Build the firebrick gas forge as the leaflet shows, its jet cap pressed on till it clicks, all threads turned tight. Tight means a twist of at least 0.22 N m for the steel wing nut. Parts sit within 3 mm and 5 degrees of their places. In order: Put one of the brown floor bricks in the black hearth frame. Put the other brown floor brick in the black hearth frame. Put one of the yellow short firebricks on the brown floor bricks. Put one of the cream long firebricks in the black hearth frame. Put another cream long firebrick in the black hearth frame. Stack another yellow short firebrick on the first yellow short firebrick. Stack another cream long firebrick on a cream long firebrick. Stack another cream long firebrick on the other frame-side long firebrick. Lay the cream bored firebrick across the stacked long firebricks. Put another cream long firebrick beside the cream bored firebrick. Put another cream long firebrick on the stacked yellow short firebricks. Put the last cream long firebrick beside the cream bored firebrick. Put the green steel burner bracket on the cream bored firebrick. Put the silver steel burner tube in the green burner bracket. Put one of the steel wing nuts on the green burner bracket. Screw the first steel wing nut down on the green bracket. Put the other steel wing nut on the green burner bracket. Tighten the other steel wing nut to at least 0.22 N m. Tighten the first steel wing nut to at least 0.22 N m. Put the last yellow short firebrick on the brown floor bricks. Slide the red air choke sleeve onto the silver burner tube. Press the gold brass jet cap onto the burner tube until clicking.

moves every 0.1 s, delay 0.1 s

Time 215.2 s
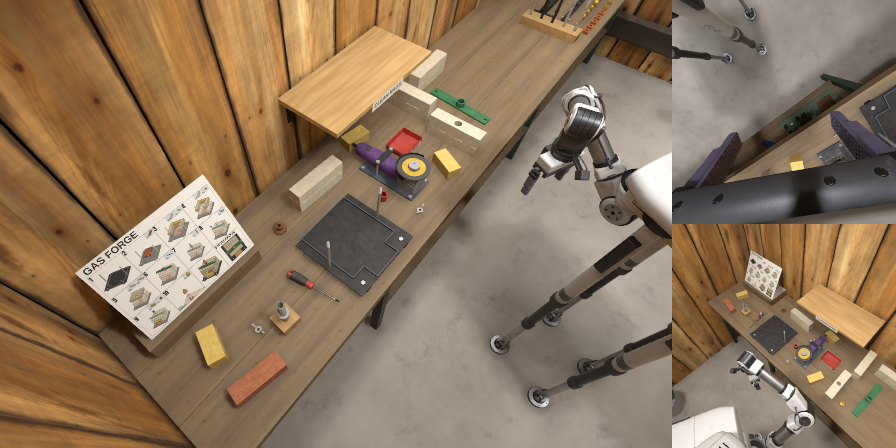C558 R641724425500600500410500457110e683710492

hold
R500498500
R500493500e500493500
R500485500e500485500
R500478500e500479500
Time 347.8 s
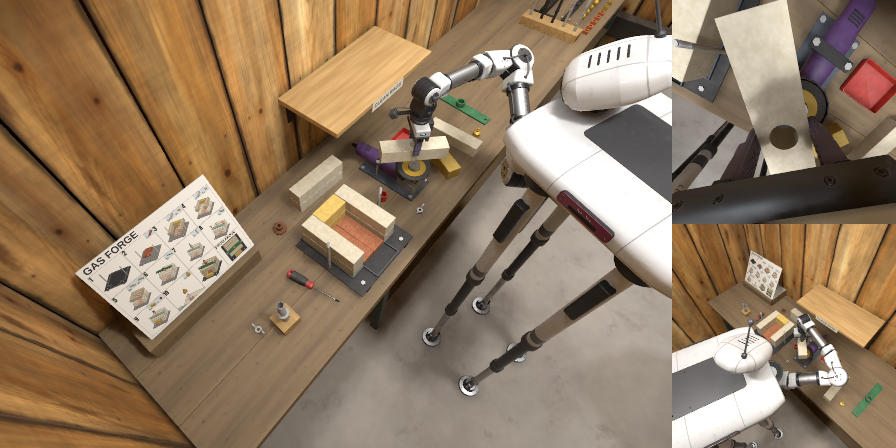C558 R556751482500600500484500599056e632701531

R465495460500488501500
R464496460500487501500e442504490
R464497460500487500500e439513488
R464497460500488500500e442509482
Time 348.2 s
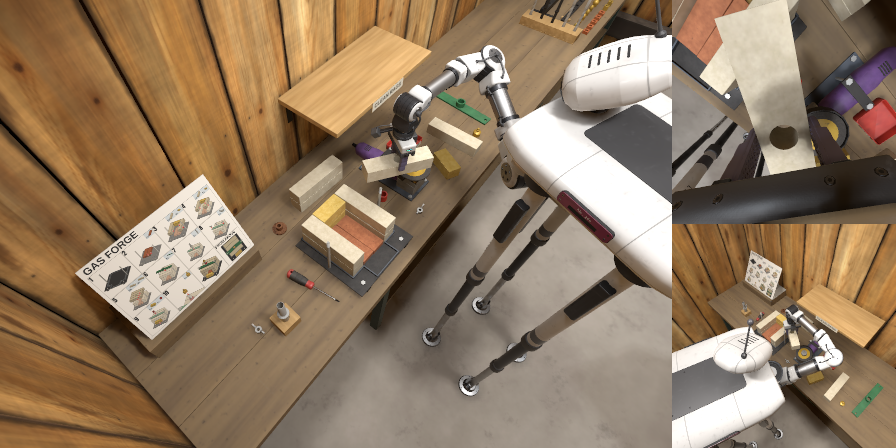C558 R541750465499600500466500594056e607702526

R465497460501488500500
R465497460501488501500
R464497460501488500500
R464497461501487500500
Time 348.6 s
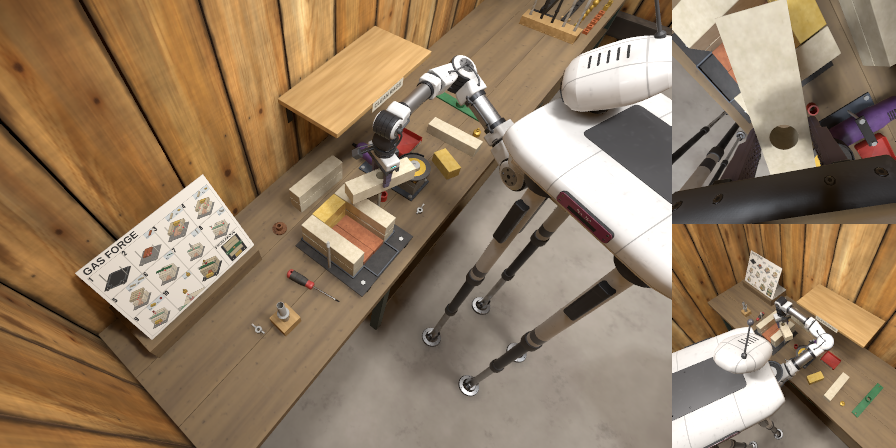C558 R526749447500600501450499586056e585701514

R464496461501486500500
R466497461501485500500
R472504467500484500500
R480513476499484500500
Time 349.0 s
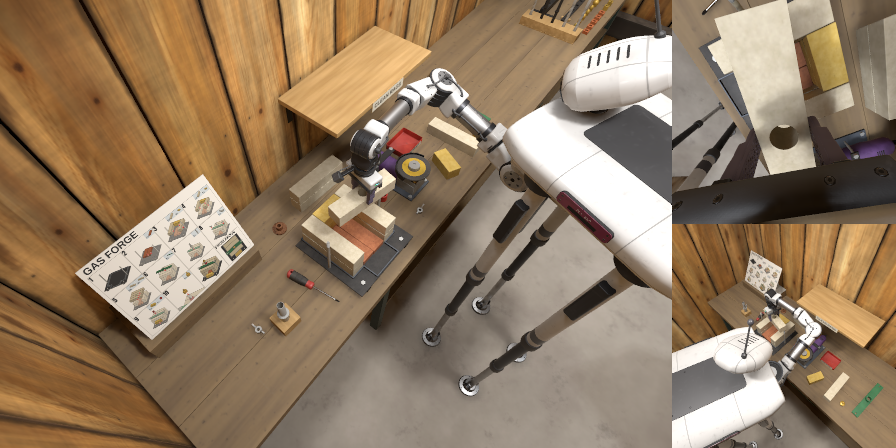C558 R512749431501600502432499573056e569702498

R490527488498489500500
R497537497499494501500
R501537501499497501500
R501527502
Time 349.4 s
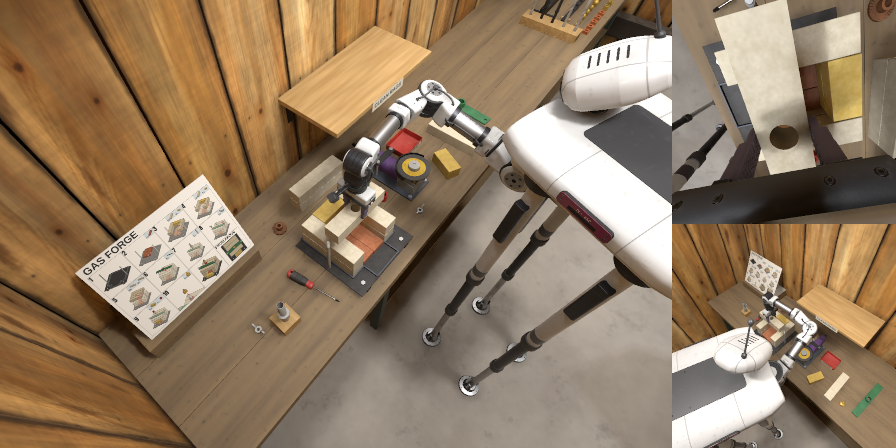C558 R509763428500600500424500565056e566710498

R501514501500499500500
hold
hold
hold
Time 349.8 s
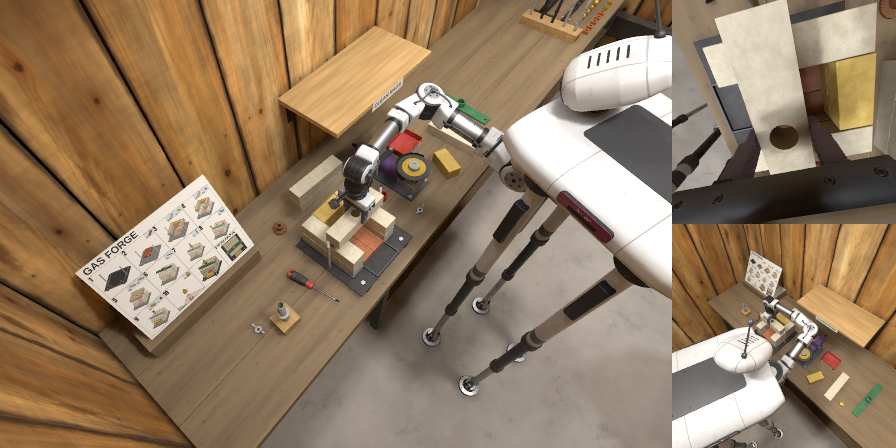C558 R509767428500600500423500564056e566712498

hold
R501504500
R501509500
R501510500
R500508500
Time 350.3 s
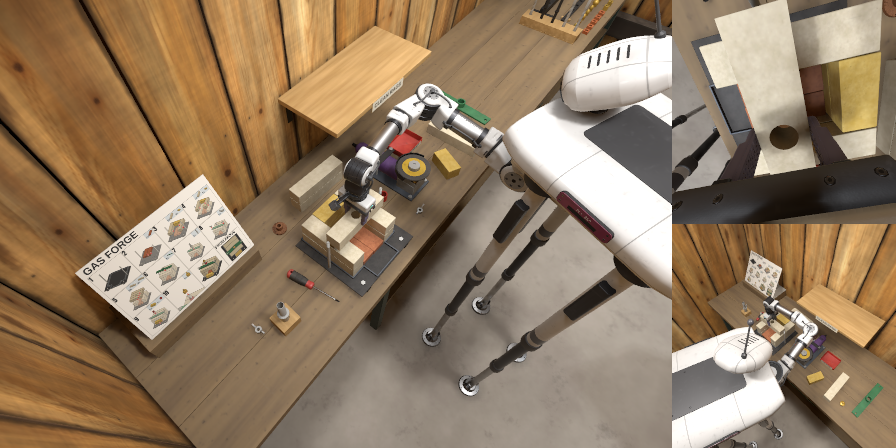C558 R510771428500600500423500564056e565713499

R500508500
R500508500
R501505500
hold
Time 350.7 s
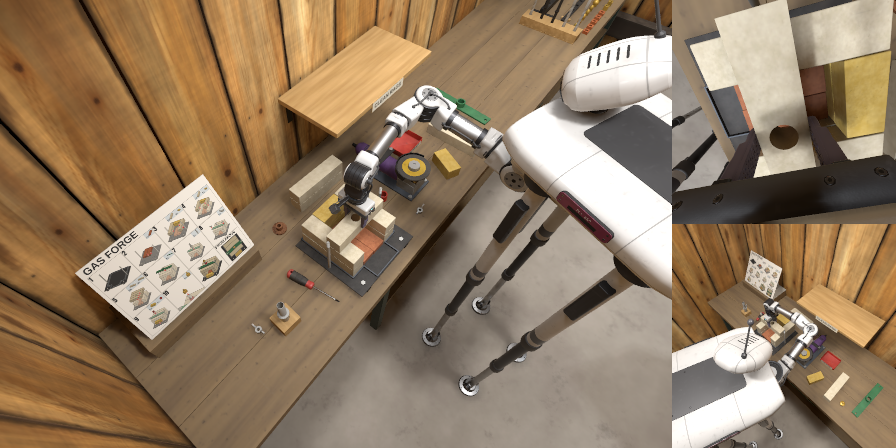C558 R510774428500600501423500564056e565715499

hold
R500500500
R500499500
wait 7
R500498500500500500514
R500500500
hold
hold
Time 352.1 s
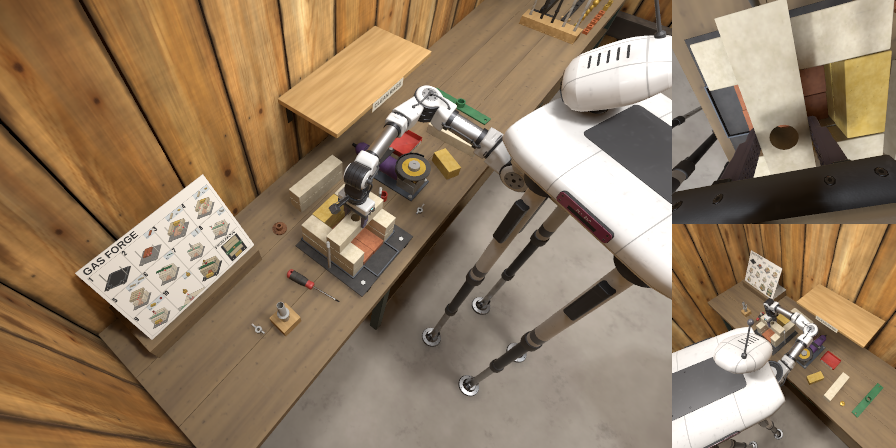C558 R510774428500600500423500564066e565715499

hold
hold
hold
R500492500
R500480500
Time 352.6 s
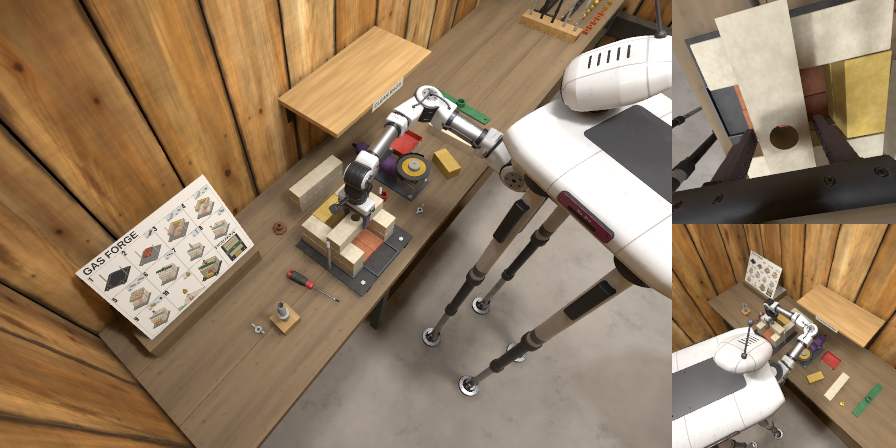C558 R510773428500600500423500564070e565714499

R505473506500503501500
R513474517500509501510
R520478528500513501500
R526482536499515500500
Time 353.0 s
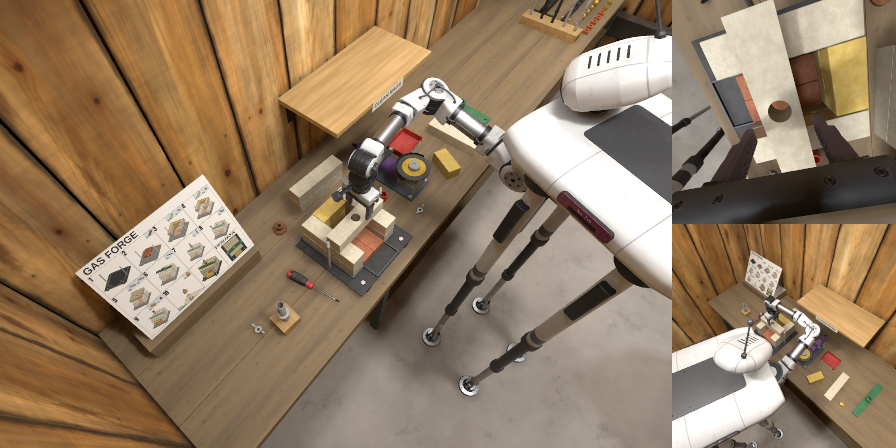C558 R514762434498600500431499572070e572708504

R530486541499515500500
R532489542500515500500
R532492542500514500500
R532496542500514500500
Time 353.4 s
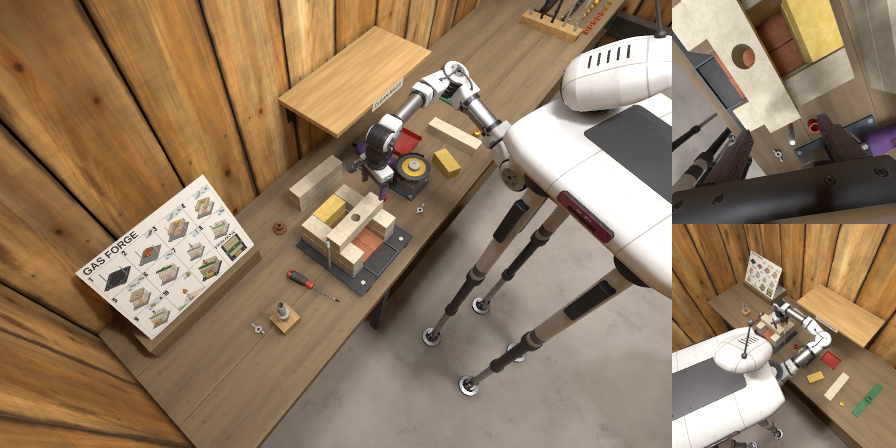C558 R527757452498600500448499585080e590704518

R532499543500514500500
R532501543500513500500
R532503543500513500500e550507520
R532505542500513500500
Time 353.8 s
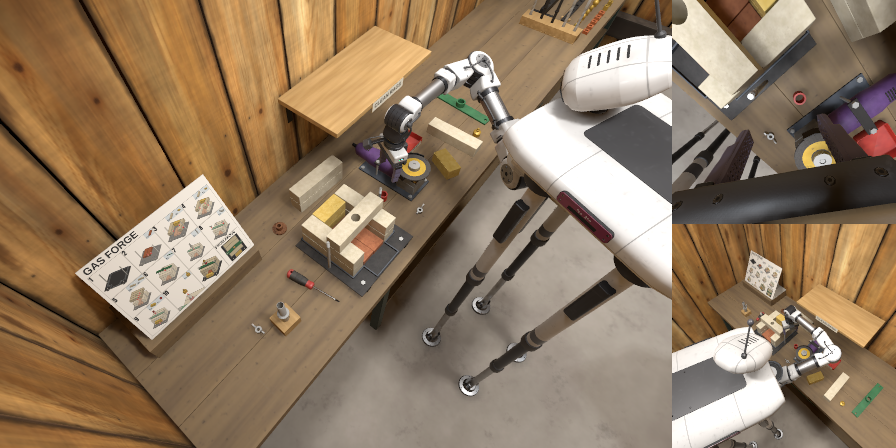C558 R541757471497600500466499594080e612705529

R532506542500513500500
R532508542500513500500
R532509542500513500500
R531509542501513500500
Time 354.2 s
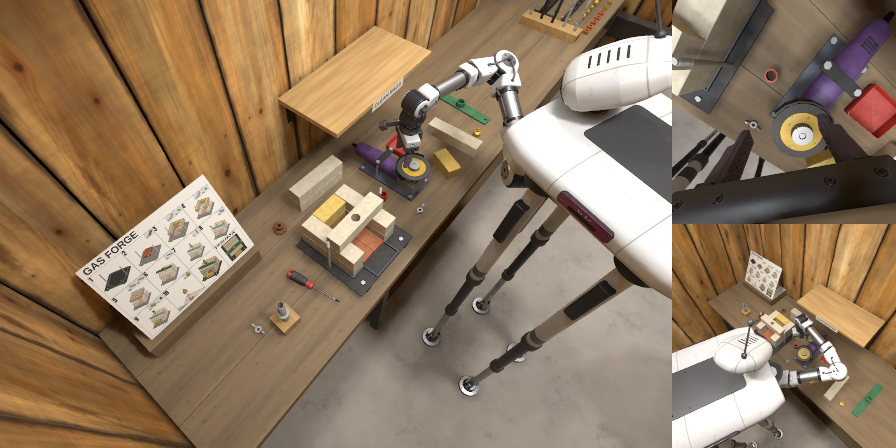C558 R555761489496600500485499599080e635709534

R531509542501513500500
R532510542500513500500
R532510542500513500500
R531511542500512500500
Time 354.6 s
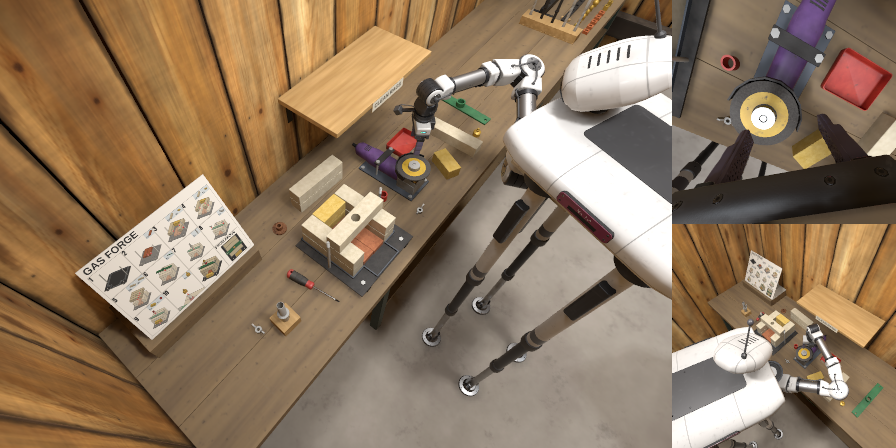C558 R568765507496600501505499600080e657713532

R531511541500512500500e541514490
R531511542500513500500
R531511542500513500500
R531512542500513499500
